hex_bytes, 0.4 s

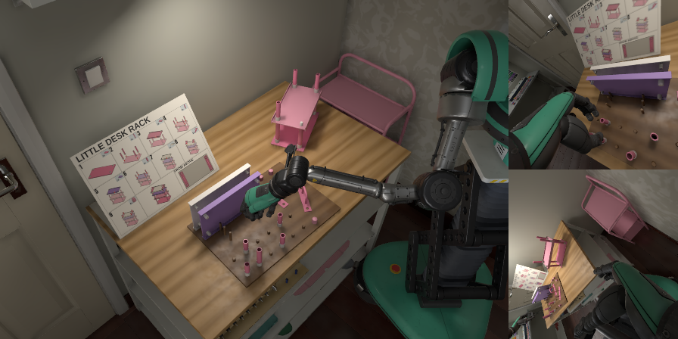R 773 898 1157, -86 13 -50, -26 72 64, 96, tips 15 -12 123, 21 106 124, 4 106 125, -13 107 122, -28 104 102. L 8 976 726, 7 100 1, 99 -7 -7, 29, tips 15 -25 124, 24 -69 126, 7 -69 125, -10 -40 66, -22 -39 59. Base. Camera 1152, -1 74 68, 100 1 0

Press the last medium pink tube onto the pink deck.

8008008008008008000008008008008008008008008008008008008008008008005627F9A3E99E7A787DB26800800800800800800800800800800800800800800800800800800
